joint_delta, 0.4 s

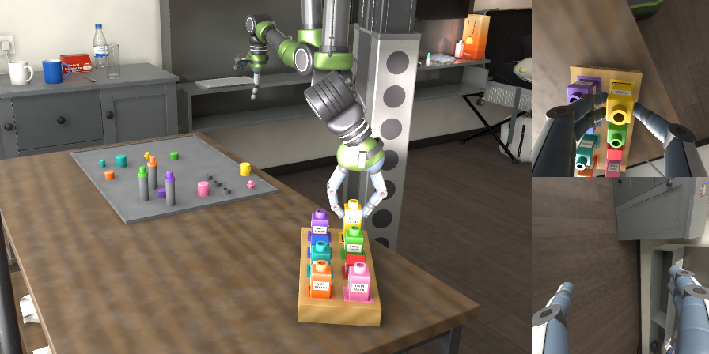R joints 66 -17 125 0 -109 0, 225 -539 120, 26 -58 -77, 31 -71 63, 126, tips 0 -75 146, 12 74 147, -12 74 147. L joints 76 0 107 -39 -104 -98, 117 602 100, 5 0 -100, -98 20 -4, 29, tips 0 23 145, 12 -23 147, -12 -23 147. Torso joints 677. Base. Camera 430 1627 574, -12 -92 -36, -99 12 2

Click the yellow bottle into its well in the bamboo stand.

L499495470505528524485t500490496i500508497m500509498 B500500500
